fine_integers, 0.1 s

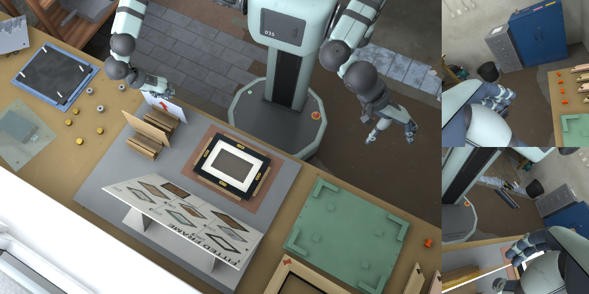R 447 -289 178, 2 1 -100, -45 90 0, 26, tips 13 20 104, 20 59 105, 5 58 105, -8 34 56. L 439 385 384, 38 18 -90, 43 -90 0, 81, tips 13 10 103, 18 -89 104, 3 -89 105, -11 -90 102. Base. Camera 934 213 1265, -33 -21 -92, -41 91 -6
44691,-28919,17831,-7137,30331,21,2639,1289,1959,10437,2005,5882,10486,514,5834,10521,-825,3393,5581,43947,38477,38373,-29023,-6480,-6471,8060,1259,1029,10331,1776,-8899,10427,330,-8948,10526,-1057,-9013,10209,0,0,0

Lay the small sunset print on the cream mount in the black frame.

44605,-28765,17690,-14113,27745,30,2647,1296,1922,10438,2006,5838,10489,511,5843,10524,-828,3402,5504,43899,38529,38382,-29024,-6484,-6478,8060,1259,1026,10333,1776,-8897,10428,330,-8946,10526,-1057,-9014,10208,-7,-7,4
